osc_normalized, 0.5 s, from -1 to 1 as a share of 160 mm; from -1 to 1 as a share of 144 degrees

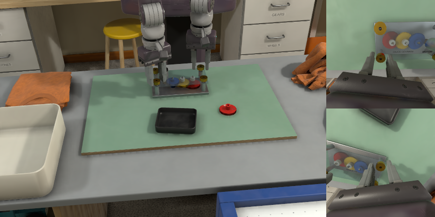R 437 -72 839, 0 0 -100, 54 -84 0, 35. L 350 76 839, -1 0 -100, -10 -99 0, 34. Base. Camera 1485 22 1493, -80 -6 -59, -4 100 -5

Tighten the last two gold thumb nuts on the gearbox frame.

[-0.002, 0.003, 0.014, 0.001, -0.001, 0.120, 0.32, 0.000, -0.002, 0.013, 0.000, -0.001, 0.120, 0.32, 0.000, 0.000, 0.000]
